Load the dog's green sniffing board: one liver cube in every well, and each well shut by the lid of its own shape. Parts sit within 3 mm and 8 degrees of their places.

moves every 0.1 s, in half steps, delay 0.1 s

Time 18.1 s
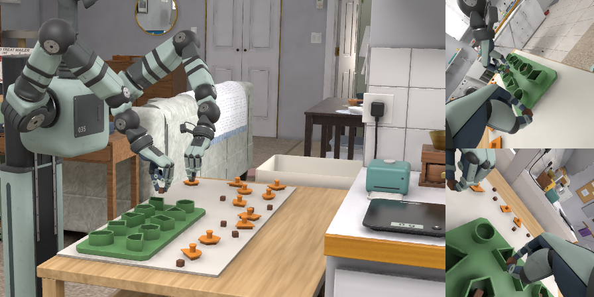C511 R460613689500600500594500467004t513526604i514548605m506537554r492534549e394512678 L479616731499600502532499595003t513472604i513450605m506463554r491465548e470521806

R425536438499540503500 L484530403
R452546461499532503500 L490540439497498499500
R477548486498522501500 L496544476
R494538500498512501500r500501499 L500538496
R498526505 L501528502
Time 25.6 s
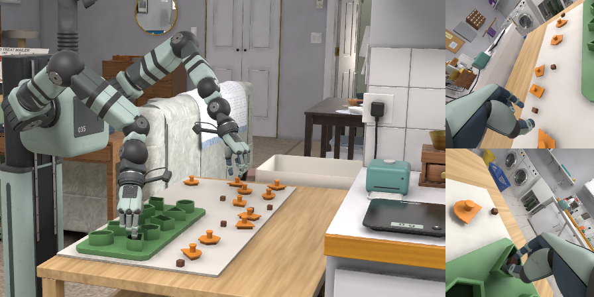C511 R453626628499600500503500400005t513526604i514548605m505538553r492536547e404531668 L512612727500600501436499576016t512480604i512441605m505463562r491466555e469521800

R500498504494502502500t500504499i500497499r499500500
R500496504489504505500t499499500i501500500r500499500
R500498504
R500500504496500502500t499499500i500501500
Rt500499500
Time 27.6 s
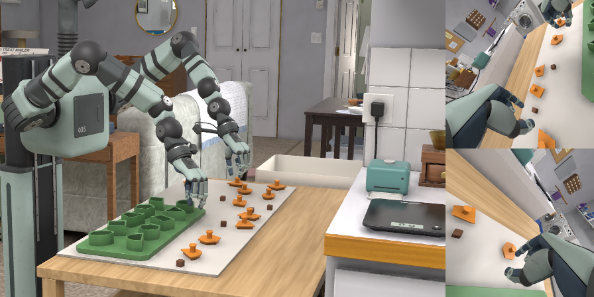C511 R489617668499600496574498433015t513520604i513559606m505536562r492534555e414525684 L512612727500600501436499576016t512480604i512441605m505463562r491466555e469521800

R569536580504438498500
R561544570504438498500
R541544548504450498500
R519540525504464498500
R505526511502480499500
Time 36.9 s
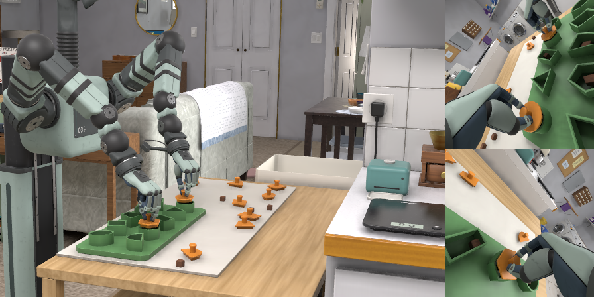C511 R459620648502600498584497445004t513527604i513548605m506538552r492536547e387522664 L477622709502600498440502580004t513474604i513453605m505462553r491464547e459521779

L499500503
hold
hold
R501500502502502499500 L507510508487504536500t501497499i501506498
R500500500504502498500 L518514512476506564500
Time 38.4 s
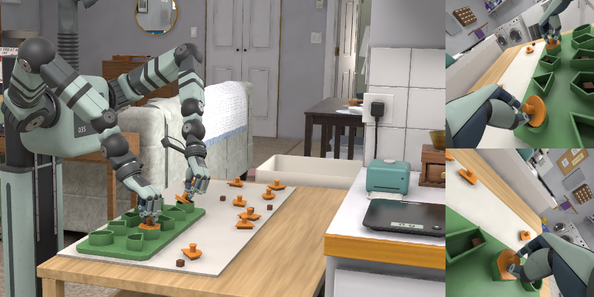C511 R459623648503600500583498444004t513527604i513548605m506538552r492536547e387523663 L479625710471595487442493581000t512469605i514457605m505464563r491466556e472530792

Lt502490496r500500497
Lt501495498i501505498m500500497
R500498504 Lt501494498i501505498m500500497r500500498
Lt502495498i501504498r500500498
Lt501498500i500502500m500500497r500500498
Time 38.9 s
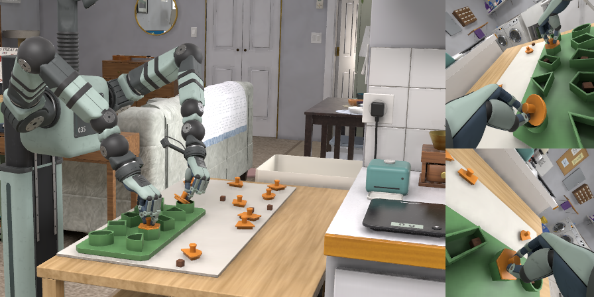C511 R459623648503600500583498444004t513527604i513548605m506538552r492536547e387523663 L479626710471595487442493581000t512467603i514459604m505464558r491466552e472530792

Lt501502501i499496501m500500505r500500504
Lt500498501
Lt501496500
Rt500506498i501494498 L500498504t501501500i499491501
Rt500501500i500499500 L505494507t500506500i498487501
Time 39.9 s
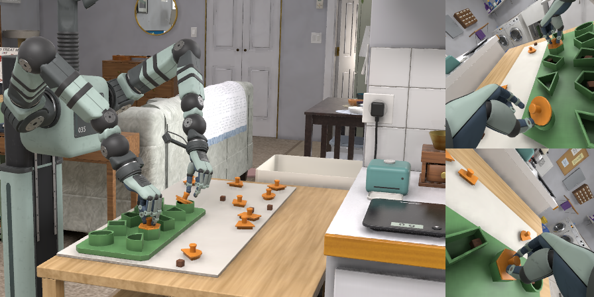C511 R459623648503600500583498444007t513524605i513550606m506538552r492536547e388523663 L482621711476597490442494581015t513480605i513441605m505464562r491466556e471527793

R497488503t500492500i499510500m500500502r500499504 L475476491511500478500
R500474504m500499506r500498505 L467486488510500477500
R502454506t500496500m500499504r500498507 L467494488509500479500
R515454520500506500500t501500500m499499506 L475500491506500483500
R533474543501514502500t500501500m499500504r500500503 L483502496505502487500
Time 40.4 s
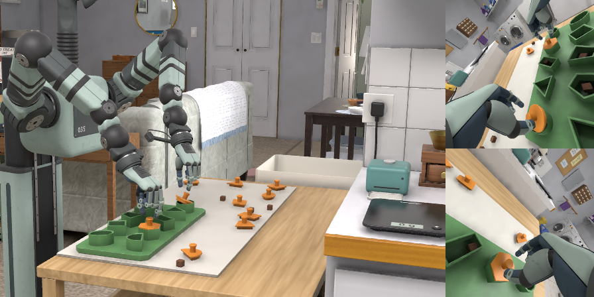C511 R460616648503600500583498444019t512517605i512560606m506537557r492534553e386520665 L476617708495600498442499581017t513482605i513440605m505464562r491466556e461519784

R546502555501526502500m500500504
R548526554500540504500m500500502r500500501 L499502503
R534540542500542504500m500500502
R514544524499532503500
R501532508498520501500
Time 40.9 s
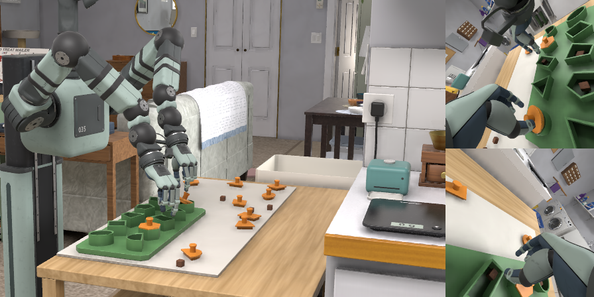C511 R470620660500600500563500423018t513518605i512560606m505536562r492533555e404520677 L475617708499600500442499582017t513482605i513440605m505464562r491466556e458518781

R497516503499510498500
hold
R500500504500500500500
R500498504
hold
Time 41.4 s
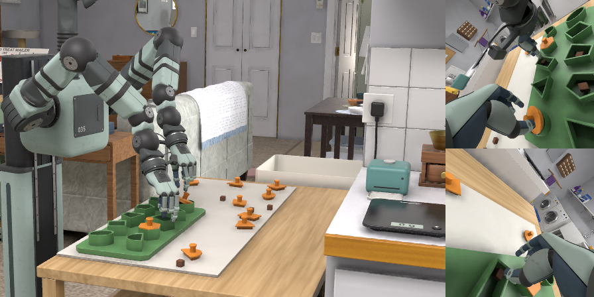C511 R470624660500600500558500418018t513518605i512560606m505536562r492533555e409523680 L474617708499600500443499582017t513482605i513440605m505464562r491466556e458518781

Rt500498500i500502499 L500500504498498501500
R500498500501500502500t500495500i500505499 L502500506496498506500
R502498499503500501500t500491500i500509500 L507500508494500511500
R504498498503500501500t500489500i500511500 L510502509490502517500
R502500499503500503500t500488500i500511500 L513502510488500522500
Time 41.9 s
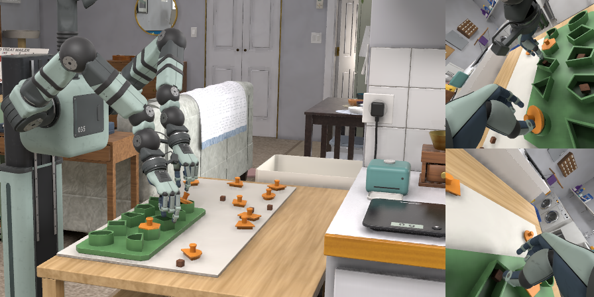C511 R470623660499600501558501418027t513512605i512567605m505536562r492533555e409523679 L475617708493600497442499581017t513482605i513440605m505464562r491466556e460518783

R502498499t500488500i500511500 L515502511486500525500
R501498497501500502500t500491500i500509500 L513504512486500525500
R501498497503500501500 L513506512486500525500
R502500499503500501500 L510506509488500522500
R502500499503500501500 L507508508489500520500
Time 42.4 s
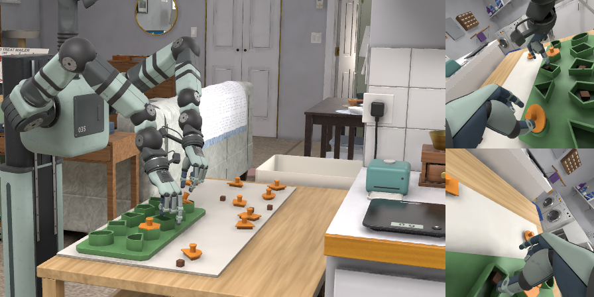C511 R471623659497600503558504419048t512498605i512580605m505536562r492533555e409524679 L478618710471595485442495582017t513482605i513440605m505464562r491466556e470525794

R502500499 L507506508492500516500
R501500497503500501500 L506504509494500511500
R502502499503500503500 L502502506496500506500
R502502499
R502502499501500502500
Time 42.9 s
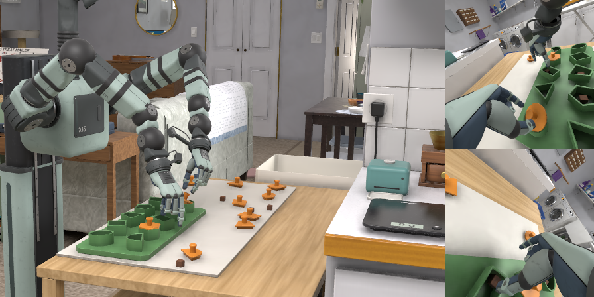C511 R472623658495600506558507419048t513498605i512581605m505536562r492533555e409524678 L479619710461590480443494582017t513482605i513440605m505464562r491466556e475530799

R501502497501500502500
R502502499503500501500
R502502499503500501500
R500502500
R498500501501500502500
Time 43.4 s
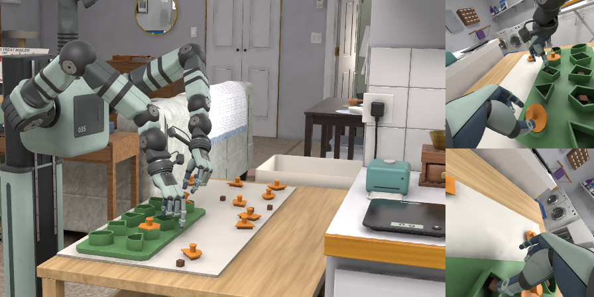C511 R473624656494600508558510419048t513498605i512581605m505536562r492533555e409526677 L479619710461590479443494582017t513482605i513440605m505464562r491466556e475531799

hold
hold
hold
R500506504 L496510502t500496500i500504500
R501514502 L491520499500502500500t500494500i500505500
R501518502 L490524497i500505500
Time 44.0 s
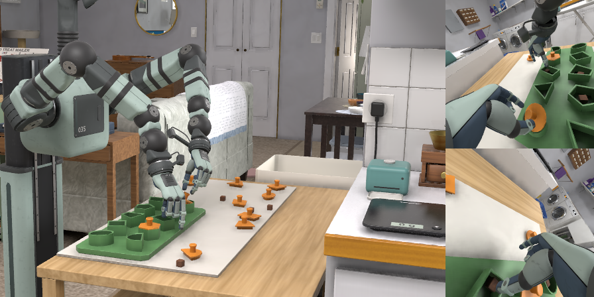C511 R473625656493599508558510419048t513498605i512581605m505536562r492533555e409526677 L479620710461590480443494582015t513480605i513441605m505464562r491466556e475531799

R499516503 L490520497t500495500i500505500
R497510503 L494512500t500496500i500505500
R497508503 Lt500496500i500505500
Lt500495500i501506500
Lt500501500i501506500
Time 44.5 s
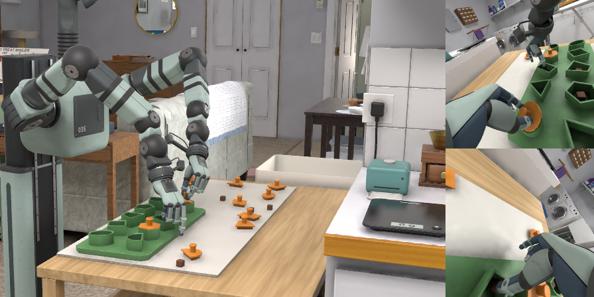C511 R473628656493599508558510419048t513498605i512581605m505536562r492533555e411528677 L477624709461590480444494582005t513474605i513449606m505464562r491466556e476533797

R499500503 Lt500498499i500502499
Lt501493498i501506498m500500499r500500499
R498500505 L498496505t501488496i501509496m500500497r500500497
R499500507 L498490505t501487496i502511496
R499500509 L499484503502502495500m500500497
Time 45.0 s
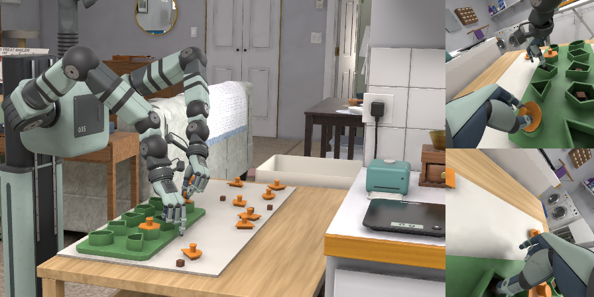C511 R473629656493599508558510419048t512498605i512581605m505536562r492533555e411528677 L477623709461590480444494582003t513472604i513451605m505463561r491466554e476533797

L499484503504504488500m500500497r500500498
R499500507 L494486500506508478500i502511496r500500498
L491490499509510470500m500500497r500500498
R498498505 L491494499512510467500
L494496500512512467500m500500497r500500498
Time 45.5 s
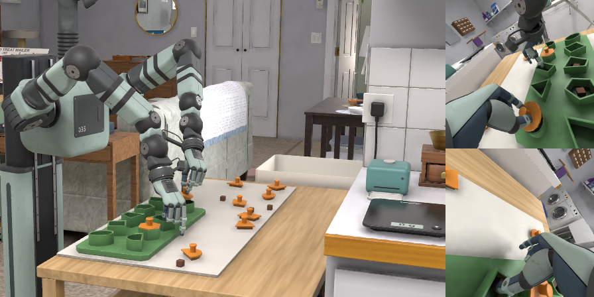C511 R473629657493599508558510419048t512498605i512581605m505536562r492533555e411528677 L477620709476596487448498586003t513472604i514451605m506463557r491466551e471527794

L494498500511510469500
L494500502508508473500
L496500502507506480500m500499498r500499498
L497500503505504487500
hold
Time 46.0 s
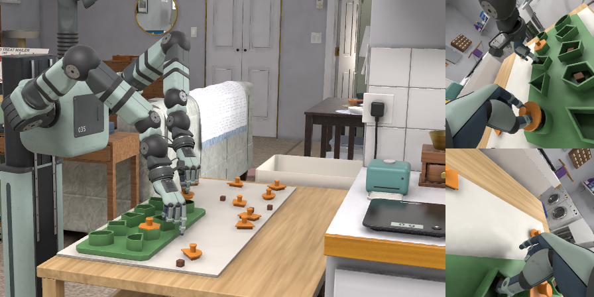C511 R473628657493599508558510419048t512498605i512581605m505536562r492533555e411528677 L477620709499600497456502590003t513472604i514451605m506463554r491466549e463521785

hold
Lr500499499
hold
hold
R497500499 L500506504494494502500
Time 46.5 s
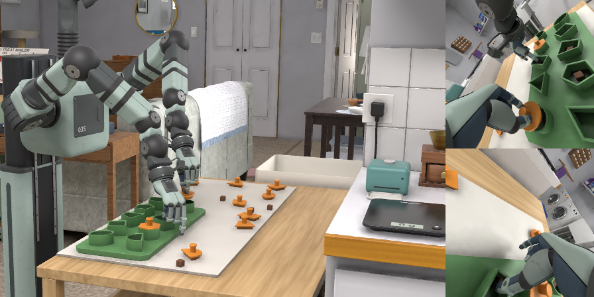C511 R473628657493599508558510419048t512498605i512581605m505536562r492533555e411528677 L477620709501600498456502590003t513472604i514451605m506462553r491464547e462520784

R496500495 L500510504491490506500
L500512504493492505500
R498500501 L500510504
R499502503
L499504503
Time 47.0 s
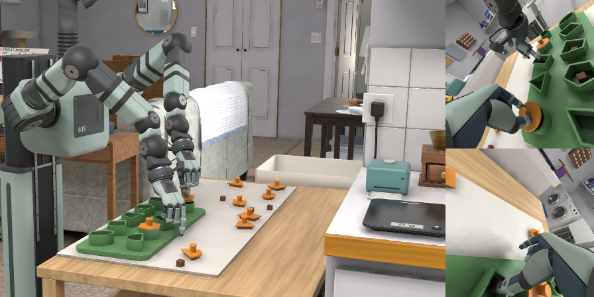C511 R473629656493599508558510419048t512498605i512581605m505536562r492533555e411528677 L477622709498600494451505587003t513472604i514451605m506462553r491464547e464522785

L499508503
L499510503
R498502505 L499510503
R499502507 L499510503e509522490
R499500507 L499508503t502489497e509520490
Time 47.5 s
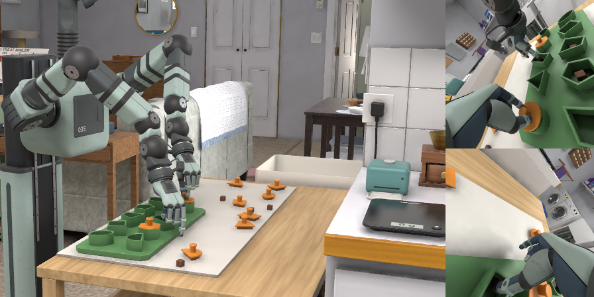C511 R473629656493599508558510419049t512498605i512581605m505536562r492533555e411529677 L477624709498600494451505587003t513472604i514451605m506462553r491464547e465523784

R499500509
R497500510t501500500
R497502508
hold
R500502504
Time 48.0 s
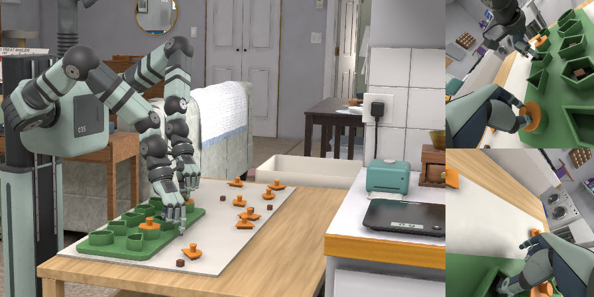C511 R473629658493599508558510419048t512498605i512581605m505536562r492533555e411528677 L477625709498600494451505587003t513472604i514451605m506462553r491464547e466525784

hold
Rt502499499
hold
hold
hold
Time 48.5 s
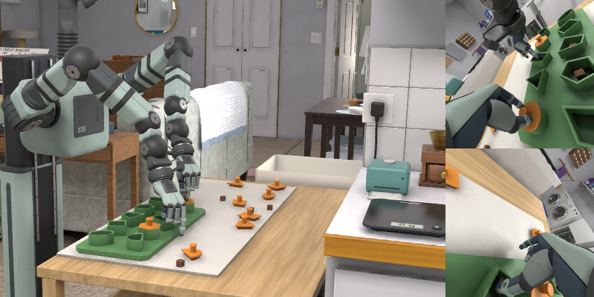C511 R473629658493599508558511419049t513497604i512581605m505536562r492533555e411529677 L477625709498600494451505587003t513472604i514451605m506462553r491464547e466525784

hold
R499496503
R499494503
R499496498t500501501
R500498494t499501501
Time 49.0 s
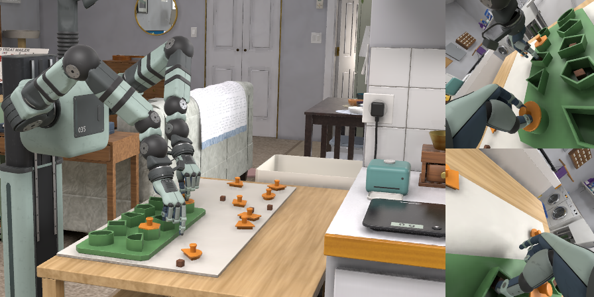C511 R473628658493599508558510419049t514497604i512581605m505536562r492533555e411528677 L477625709498600494451505587003t513472604i514451605m506462553r491464547e466524784

R500500496
R500502500
R499504503 L500500504
hold
R497502503
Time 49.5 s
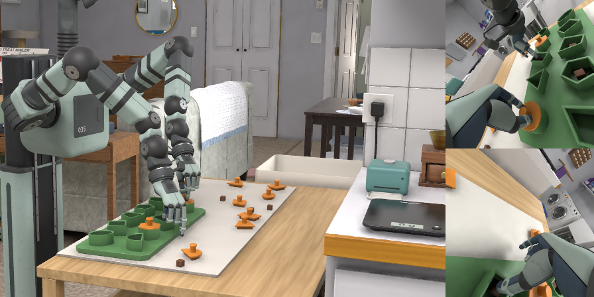C511 R473629656493599508558510419048t513498604i512581605m505536562r492533555e411529677 L477625709498600494451505587003t513472604i514451605m506462553r491464547e466524784

hold
R498502505
R497502508
R495502509
R495502509
R496502510t500499500
R496502510
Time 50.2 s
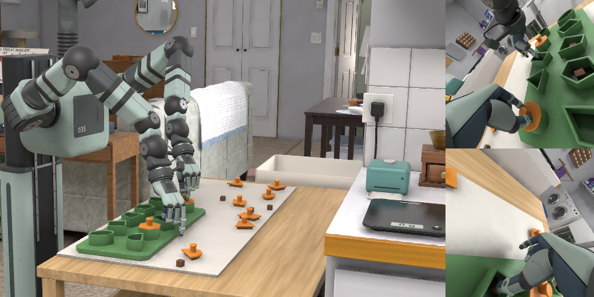C511 R473629657493599508558511419048t513498605i512581605m505536562r492533555e411529677 L477625709498600494451505587003t513472604i514451605m506462553r491464547e466524784

R497500508
R497500508
R497502508
hold
hold
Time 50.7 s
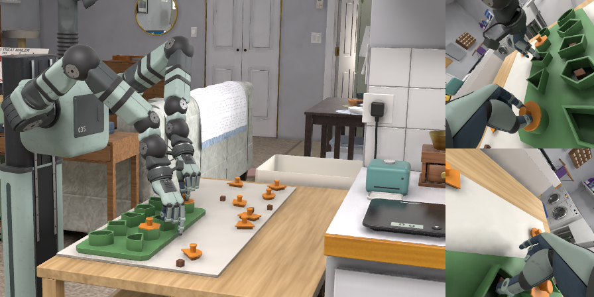C511 R472629658493599508558511419049t512497604i512581605m505536562r492533555e411528677 L477625709498600494451505587003t513472604i514451605m506462553r491464547e466524784

hold
L499500503
R499500503t501496500i500504500
R499494503t501492499i500507499
R500492500500500500500t502491497i501507498
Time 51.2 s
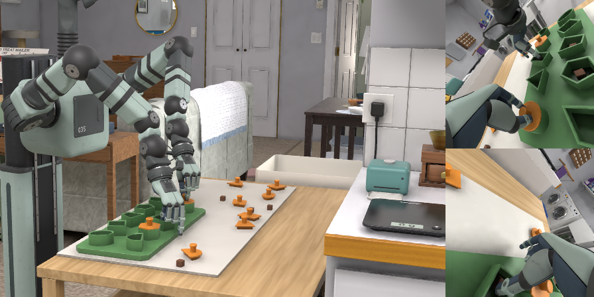C511 R472629658493599508558511419053t512495604i512583605m505536562r492533555e411528677 L477625709498600494451505587003t513472604i514451605m506462553r491464547e466524784

R501496497503500501500t501495499
R502500495503500503500t500498499
R504502494503500503500t499500500
R503504492505500502500
R503506492505500502500
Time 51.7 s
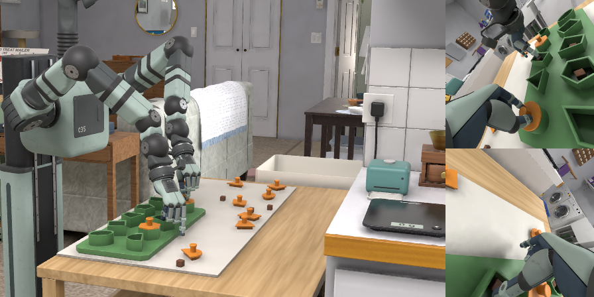C511 R473628657491599511558514420060t513489603i513586605m505536562r492533555e411528677 L477625709498600494451505587003t513472604i514451605m506462553r491464547e466524784

R503506492503500503500
R503506497
R502506499
R501504502
R499504503
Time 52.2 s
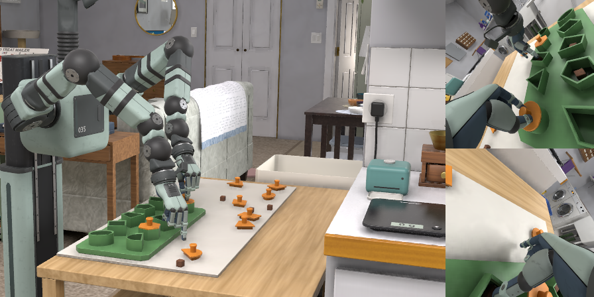C511 R474630655490599513557517420060t513489603i513586605m505536562r492533555e412531676 L477625709498600494451505587003t513472604i514451605m506462553r491464547e466524784

R497504503t500501501
R497504503
hold
Rt500503501
R498502505
R499502507t500504501
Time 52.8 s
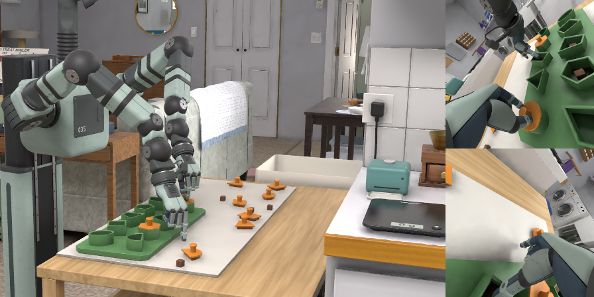C511 R474630655490599513557517420061t513488603i513586605m505536562r492533555e412531676 L477625709498600494451505587003t513472604i514451605m506462553r491464547e466524784

R499502509
R499502509500500500500
R497502510t501503501
R499502509
Rt502502501
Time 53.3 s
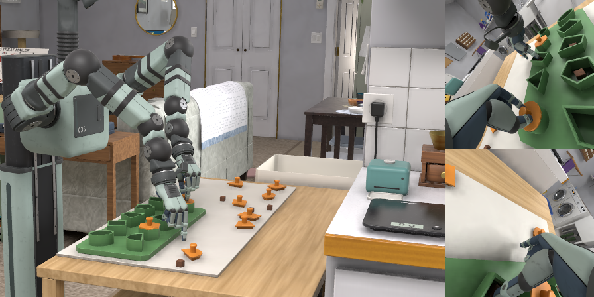C511 R474630656489598514557517420059t511490603i513586605m505536562r492533555e412531676 L477625709498600494451505587003t513472604i514451605m506462553r491464547e466524784

R499502507t503502501
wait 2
Rt504501500
hold
Rt505500500
hold
Rt504501500
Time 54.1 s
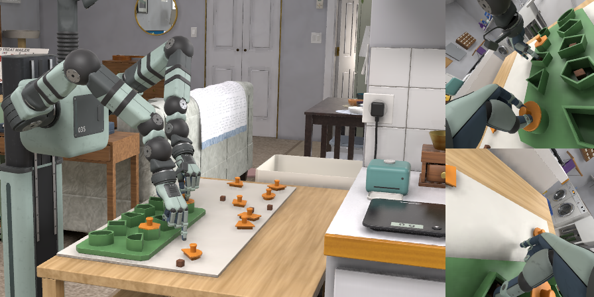C511 R474630656489598514557517420059t512490603i513586605m505536562r492533555e412531676 L477625709498600494451505587003t513472604i514451605m506462553r491464547e466524784

Lt502488496
Rt503502500
Rt505503500
hold
hold
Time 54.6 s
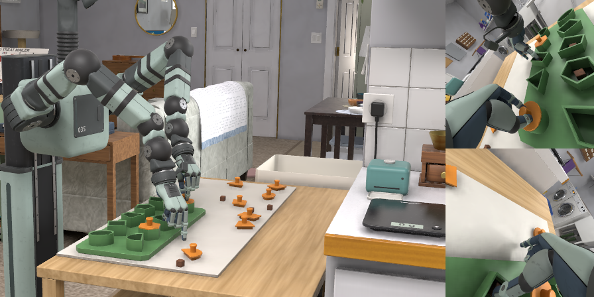C511 R474630656489598514557517420058t514491603i513586605m505536562r492533555e412531676 L477625709498600494451505587003t514472604i514451605m506462553r491464547e466524784

Rt503502501
Rt501502501
Rt499503501
hold
Rt499503500
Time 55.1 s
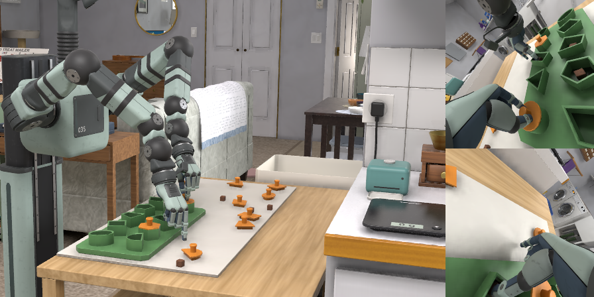C511 R474630656489598514557518420058t516491603i513587605m505536562r492533555e412531676 L477625709498600494451505587003t514472604i514451605m506462553r491464547e466524784

Rt499502500
Rt498502500
hold
Rt498502500
hold
hold
Rt498502500
hold
hold
hold
Rt498502500
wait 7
Rt498502500
hold
hold
hold
hold
hold
hold
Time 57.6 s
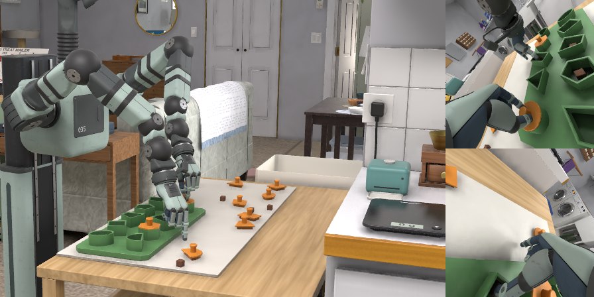C511 R474630656489598514557518420057t513493602i513588604m505536562r492533555e412531676 L477625709498600494451505587003t514472604i514451605m506462553r491464547e466524784

Lt501489497
hold
hold
hold
hold
hold
hold
hold
hold
Rt499501500
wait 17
Rt500502500
hold
hold
hold
hold
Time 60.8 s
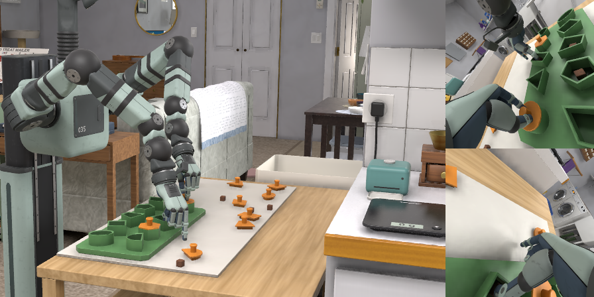C511 R474630656489598514557518420057t513492602i513588604m505536562r492533555e412531676 L477625709498600494451505587003t514472605i514451605m506462553r491464547e466524784

Rt500501501
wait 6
Lt500489497
hold
hold
hold
